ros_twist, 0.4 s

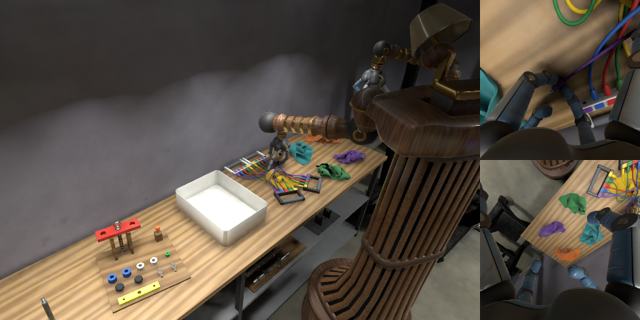R 518 -107 504, 0 0 -100, 89 46 0, 163, tips 0 -148 155, 80 0 179, 0 35 132, -80 0 179. L 725 294 18, -2 3 -100, -70 71 4, 163, tips 0 148 155, 19 0 179, 0 -34 132, -19 0 179. Base. Camera -903 1095 1170, 80 -26 -54, -28 -96 5

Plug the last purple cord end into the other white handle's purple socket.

right_twist: {linear: {x: 0.000, y: 0.000, z: 0.000}, angular: {x: 0.00, y: 0.00, z: 0.00}}
right_gripper: {position: 0.163}
right_thumb: {thumb_x: 0.000, thumb_y: 0.000, thumb_z: 0.000}
right_index: {index_x: 0.000, index_y: 0.000, index_z: 0.000}
right_middle: {middle_x: 0.000, middle_y: 0.000, middle_z: 0.000}
right_ring: {ring_x: 0.000, ring_y: 0.000, ring_z: 0.000}
left_twist: {linear: {x: 0.000, y: 0.003, z: 0.010}, angular: {x: 0.00, y: 0.00, z: -0.20}}
left_gripper: {position: 0.163}
left_thumb: {thumb_x: 0.000, thumb_y: 0.000, thumb_z: 0.000}
left_index: {index_x: -0.007, index_y: 0.002, index_z: -0.005}
left_middle: {middle_x: 0.000, middle_y: 0.000, middle_z: 0.000}
left_ring: {ring_x: 0.003, ring_y: 0.000, ring_z: -0.006}
cmd_vel: {linear: {x: 0.000, y: 0.000}, angular: {z: 0.000}}
